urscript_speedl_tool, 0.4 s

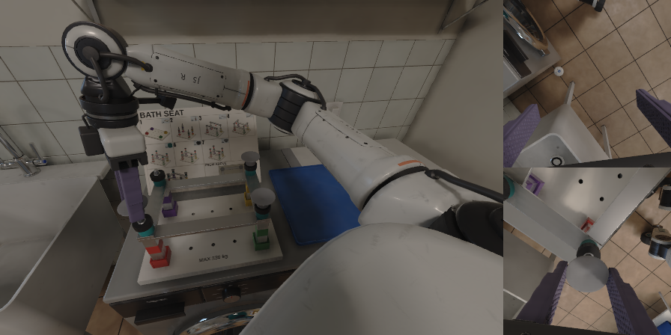R -232 287 260, -15 98 -12, 64 0 -77, 52. L -404 232 -28, 0 100 0, -27 0 -96, 128. Base. Head -46 37. Camera 517, 0 60 80, 100 0 0

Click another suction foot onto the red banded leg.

speedl(in_tool([0.007, 0.001, 0.044, 0.00, 0.00, 0.00]), a=5) # right
rq_move(170) # right
speedl(in_tool([0.000, 0.000, 0.000, 0.00, 0.00, 0.00]), a=5) # left
rq_move(0) # left
set_base([0.000, 0.000, 0.000])
set_head([0.00, 0.00])
